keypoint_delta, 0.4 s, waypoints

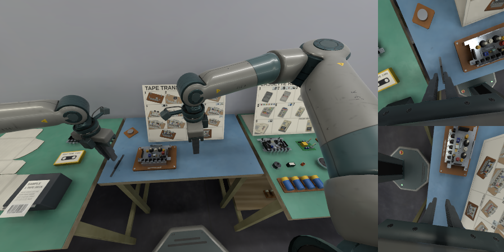R 28 423 307, 8 100 1, -6 0 100, 28. L -344 488 301, 0 100 0, 99 0 -15, 18. Base. Camera 557, 0 70 71, 100 0 0

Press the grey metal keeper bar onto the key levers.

R601486506481500496481501496 L502533500502500501502501501 B500500500
